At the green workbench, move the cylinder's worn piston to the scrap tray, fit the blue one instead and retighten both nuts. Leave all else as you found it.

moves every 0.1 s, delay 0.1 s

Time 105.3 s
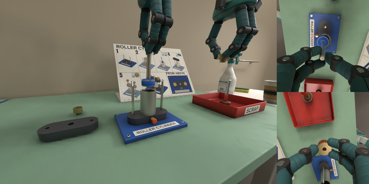C513 R559490325500600500523500403015t500484645i512516646m488516646e613449276 L508487313500600500461500592000t500510645i512490646m488498644e435425292 E501513

L500503503
L501506504
L501509502
L500511500
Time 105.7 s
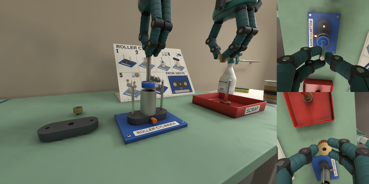C513 R559490325500600500523500403015t500484645i512516646m488516646e613449276 L508489314500600500461500592000t500510645i512490646m488498644e435426293 E501513

L499511500
L500512500
L500513500
L500514500
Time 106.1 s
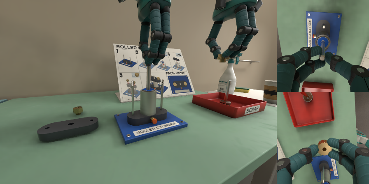C513 R559490325500600500523500403015t500484645i512516646m488516646e613449276 L508495314500600500461500592000t500510645i512490646m488498644e435428294 E501513

L500514500
L500515500
L500515500
L500513500
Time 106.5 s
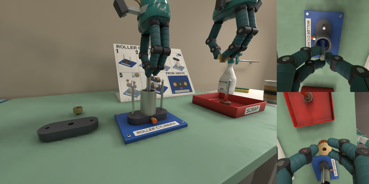C513 R559490325500600500523500403015t500484645i512516646m488516646e613449276 L508501314500600500461500592000t500510645i512490646m488498644e436430295 E501513

L500509500
L500504500
L500501500
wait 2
Lt500497499i500505499
L500500500t500499500i500500501
Lt500502500i500499500m500498500
Lt500503500i500497499m500497500
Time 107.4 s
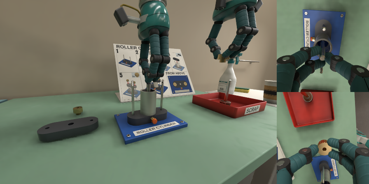C513 R559490325500600500523500403015t500484645i512516646m488516646e613449276 L508504314500600500461500592000t500510645i512490647m488498644e436432296 E501513

Lt500504500i500496499m500495500
L500498500t500508500i500492500m500489501
L500490500t500516500i500485500m500480502
L500482500t500522500i500478500m500473502
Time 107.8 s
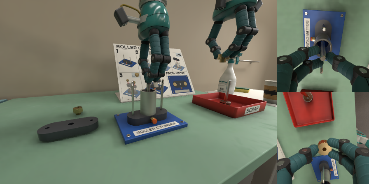C513 R559490325500600500523500403015t500484645i512516646m488516646e613449276 L508503314500600500461500592013t500517645i512484646m488490644e436432296 E501513

L497478499t500518500m500477502
L491479497
L476487494
L462498491i500498500
